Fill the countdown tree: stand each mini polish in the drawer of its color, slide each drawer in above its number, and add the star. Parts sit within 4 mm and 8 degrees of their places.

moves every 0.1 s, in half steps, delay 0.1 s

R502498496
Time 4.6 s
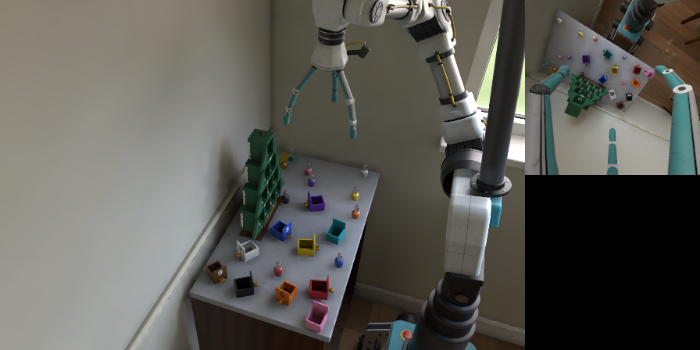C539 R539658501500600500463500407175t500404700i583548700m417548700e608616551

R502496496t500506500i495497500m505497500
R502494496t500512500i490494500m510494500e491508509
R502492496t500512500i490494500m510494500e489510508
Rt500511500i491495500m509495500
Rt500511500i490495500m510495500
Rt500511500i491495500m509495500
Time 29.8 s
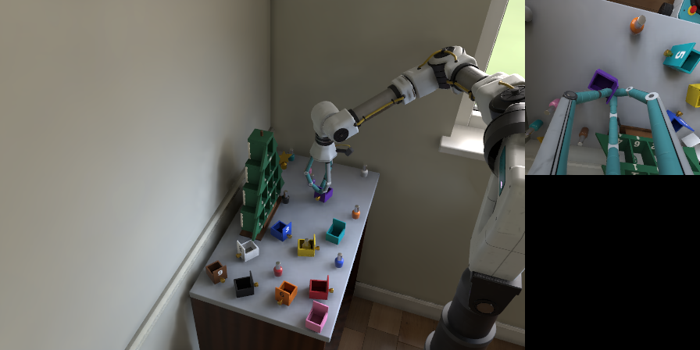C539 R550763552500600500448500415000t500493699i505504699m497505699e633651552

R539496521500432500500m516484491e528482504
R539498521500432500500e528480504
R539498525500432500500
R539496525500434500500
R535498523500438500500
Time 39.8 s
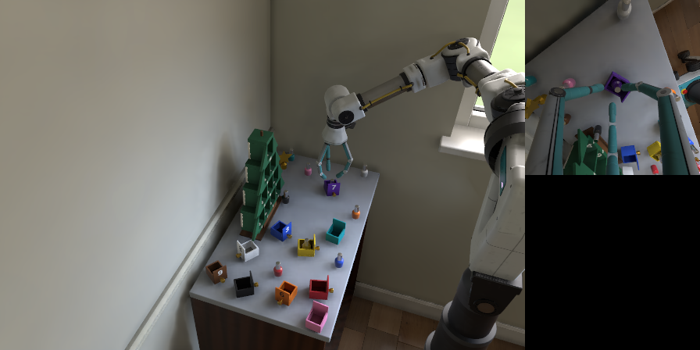C539 R556758571499600499514499401041t500474699i523514699m477513700e637646553

R424488595503498499500
R427500593e389524488
R443512572503498499500
R464522546
R483520523
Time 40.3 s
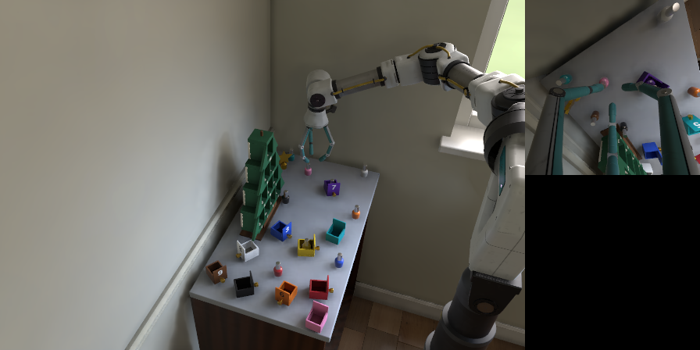C539 R542757589500600499516499401041t500474699i524514699m477513700e619650551

hold
hold
R501498498
hold
hold
R502520496t500505500i496498500m505497500
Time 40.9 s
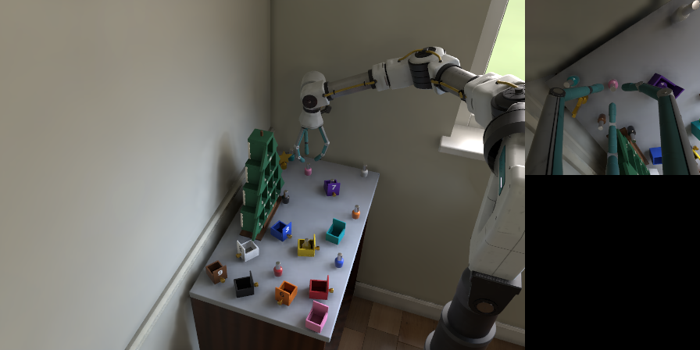C539 R541759591500600500516500401041t500474699i524514699m477513700e617651550

R502540496
R502548496t500505500i496498500m505497500
R499536497t500505500i496498500m505497500
R502520496t500505500i496498500m505497500
Rt500505500i496498500m505497500
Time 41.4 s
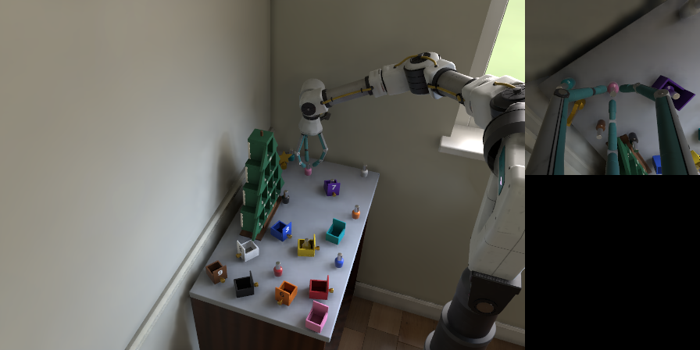C539 R540767591500600500516500401022t500483699i516510699m486508700e614655549

Rt500505500i496498500m505497500
Rt500505500i496497500m505497500
Rt500505500i496497500m505497500
Rt500504500i496498500
Rt500501500i499499500
Rt500505498i494496498m507496497
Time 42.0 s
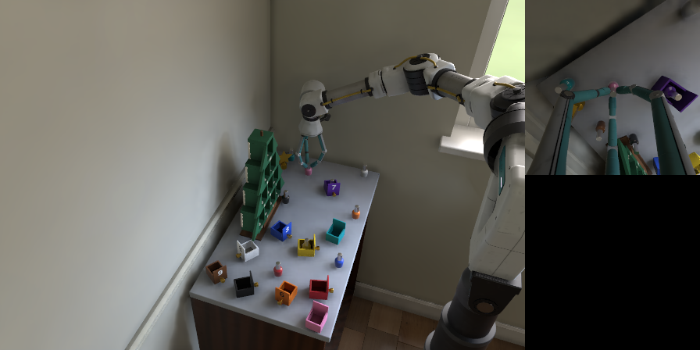C539 R541767591500600500516500401011t500489700i512507700m491505700e614655549

Rt500509496i489493495m512493494
Rt500510496i488493495m513493494
Rt500509497i488493495m512493495
Rt500508497
hold
R503496495
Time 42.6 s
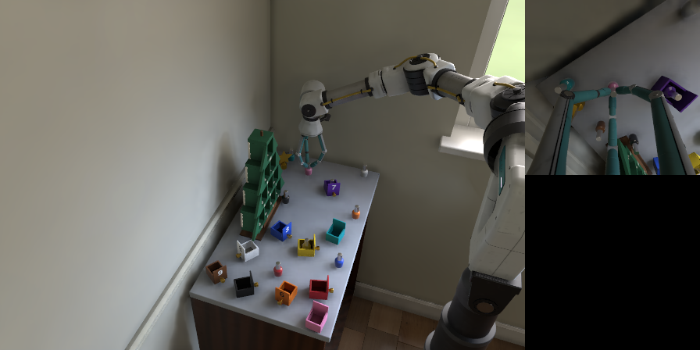C539 R541768591500600500516500401009t500490699i512507699m492505699e614655549

hold
hold
hold
hold
R502476496
R502450496
